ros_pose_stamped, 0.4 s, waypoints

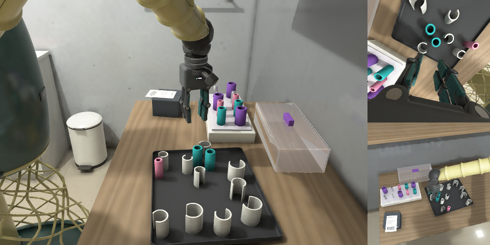R 651 -144 153, 0 1 -100, -99 -13 0, 37. Base. Camera 488 -894 526, 15 87 -47, 99 -17 0
pose: {position: {x: 0.6512, y: -0.1438, z: 0.1527}, orientation: {x: -0.752, y: 0.659, z: 0.002, w: 0.003}}
gripper: {position: 0.0366}
base: {forward: 0.0000, left: 0.0000, turn_left: 0.000}

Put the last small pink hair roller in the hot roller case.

pose: {position: {x: 0.5445, y: -0.2303, z: 0.1385}, orientation: {x: -0.680, y: 0.733, z: 0.002, w: 0.000}}
